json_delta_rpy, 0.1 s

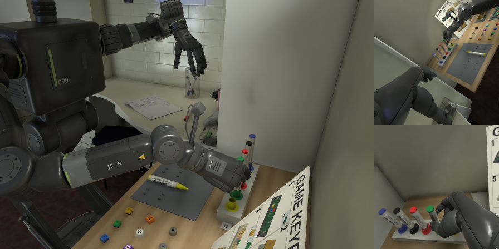R 643 -9 105, 11 73 -67, 99 -16 -1, 7, tips 13 32 124, 15 62 125, 7 45 63, -10 43 57, -22 41 52. L 337 275 265, 0 -1 -100, -91 42 -1, 96, tips 15 12 123, 21 -106 124, 4 -106 125, -13 -107 122, -28 -104 102. Base. Camera 778 -550 513, -42 79 -45, 88 47 1

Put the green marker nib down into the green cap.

{"right": {"position": {"x": 0.2, "y": -0.2, "z": 13.6}, "rotation": {"roll": -1.9, "pitch": 0.1, "yaw": -0.1}, "grip": 0.10}}
